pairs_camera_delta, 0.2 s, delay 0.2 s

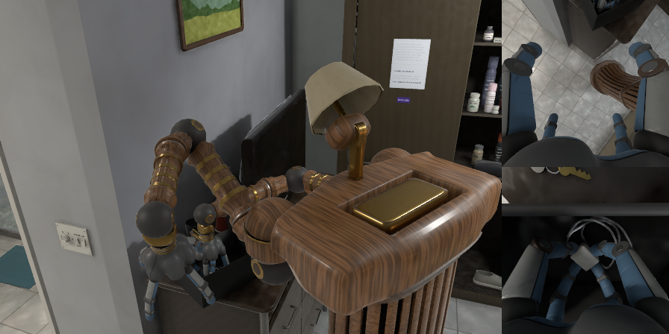R -160 432 1711, 4 90 43, 99 1 -11, 43, tips 0 -33 178, 26 1 178, 0 30 178, -26 0 178. L -199 300 1137, 2 66 75, 50 -66 56, 195, tips 0 110 179, 110 0 179, 0 -110 179, -110 0 179. Camera 2220, -4 -91 -42

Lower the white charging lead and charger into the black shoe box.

R: position x=+1 y=+4 z=+2 rotation rx=+0.1 ry=-0.1 rz=+0.1 grip=-14 thumb thumb_x=+0 thumb_y=+14 thumb_z=-7 index index_x=-23 index_y=+0 index_z=-12 middle middle_x=+0 middle_y=-20 middle_z=-11 ring ring_x=+22 ring_y=-1 ring_z=-11 | L: position x=+0 y=+0 z=+0 rotation rx=+0.0 ry=+0.0 rz=+0.1
